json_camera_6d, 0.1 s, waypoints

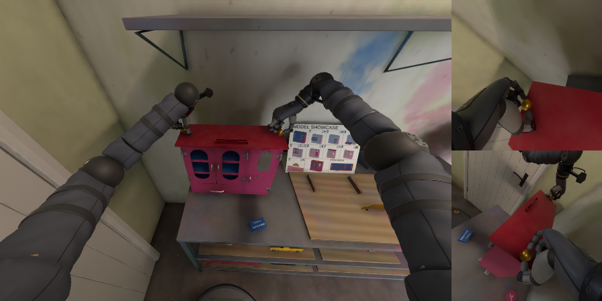R 227 -73 638, 0 74 67, -100 4 -5, 15, tips 17 25 107, 18 68 107, 6 43 74, -10 40 66, -21 39 60. L -181 -79 646, 0 74 68, 72 47 -51, 15, tips 17 -26 106, 17 -68 108, 6 -44 74, -10 -40 66, -21 -39 59. Base. Camera 1570, 0 -73 -68
{"right": {"position": [0.227, -0.073, 0.638], "rotation": [0.063, 0.673, -0.737, -0.998, 0.042, -0.048], "gripper": 0.015, "thumb": [0.017, 0.025, 0.107], "index": [0.018, 0.068, 0.107], "middle": [0.006, 0.043, 0.074], "ring": [-0.010, 0.040, 0.066], "little": [-0.021, 0.039, 0.060]}, "left": {"position": [-0.181, -0.079, 0.646], "rotation": [0.695, -0.487, 0.529, 0.719, 0.468, -0.514], "gripper": 0.015, "thumb": [0.017, -0.026, 0.106], "index": [0.017, -0.068, 0.108], "middle": [0.006, -0.044, 0.074], "ring": [-0.010, -0.040, 0.066], "little": [-0.021, -0.039, 0.059]}, "base": [0.000, 0.000, 0.000]}

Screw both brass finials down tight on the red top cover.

{"right": {"position": [0.228, -0.073, 0.638], "rotation": [0.060, 0.676, -0.735, -0.998, 0.038, -0.046], "gripper": 0.011, "thumb": [0.017, 0.030, 0.107], "index": [0.017, 0.066, 0.108], "middle": [0.006, 0.043, 0.074], "ring": [-0.010, 0.040, 0.065], "little": [-0.022, 0.039, 0.059]}, "left": {"position": [-0.181, -0.078, 0.647], "rotation": [0.701, -0.483, 0.524, 0.713, 0.478, -0.513], "gripper": 0.009, "thumb": [0.017, -0.029, 0.106], "index": [0.018, -0.061, 0.108], "middle": [0.007, -0.044, 0.074], "ring": [-0.010, -0.040, 0.066], "little": [-0.021, -0.039, 0.059]}, "base": [0.000, 0.000, -0.001]}
